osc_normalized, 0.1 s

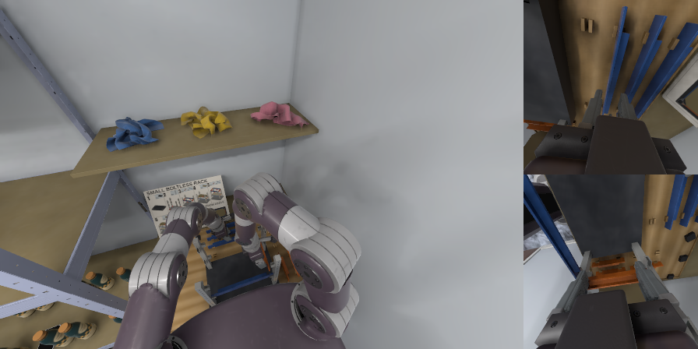R 317 -116 207, 0 -23 -97, 100 -1 0, 85. L 518 2 79, 0 -26 -97, 100 -1 0, 31. Base. Camera 22 -27 987, 68 -23 -69, -32 -95 0

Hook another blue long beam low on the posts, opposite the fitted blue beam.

[-0.005, -0.011, -0.006, 0.000, 0.000, -0.042, -0.60, -0.001, -0.019, -0.056, 0.000, 0.000, 0.000, 0.34, 0.000, 0.000, 0.000]
